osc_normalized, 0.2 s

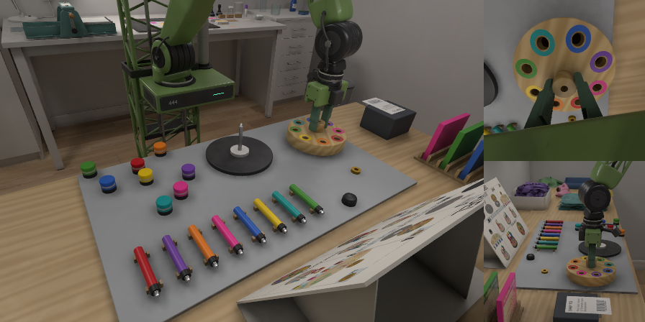R 718 163 53, 0 0 -100, -1 100 0, 35. Base. Camera 1202 -453 442, -66 48 -57, 55 83 6

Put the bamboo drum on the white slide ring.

[-0.014, -0.055, 0.107, -0.001, 0.004, 0.119, 0.99, 0.000, 0.000, 0.000]
